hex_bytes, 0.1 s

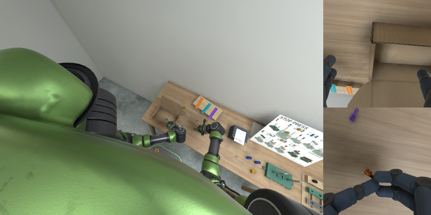R 338 941 225, 15 98 11, 97 -12 -22, 0, tips 0 -6 128, 12 4 130, -12 4 129. L 105 883 277, 22 87 45, -87 -4 50, 126, tips 0 75 145, 12 -74 147, -12 -74 146. Base. Camera 981, 0 90 44, 100 0 0

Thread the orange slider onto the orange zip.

8E076481F808803998FFF800800800800800800800800800800800800800800800000800800800800800800800800800800800800
